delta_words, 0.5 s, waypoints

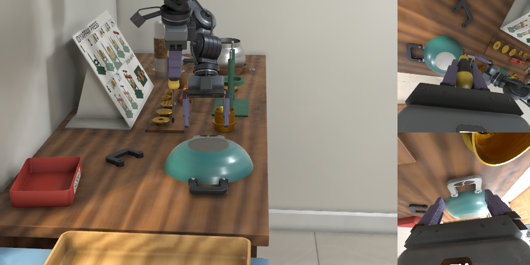R 16 585 1653, 0 85 -52, 100 -1 -1, 94. L -61 401 1519, -5 97 25, -8 -25 96, 30. Base. Camera 643, 0 35 94, 100 1 0

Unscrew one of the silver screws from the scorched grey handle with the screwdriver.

R right 5 down 5 away 9 tipaway 1 L right 46 up 5 away 99 tipnear 14 cw 6 tipright 2 close 30 B500500500
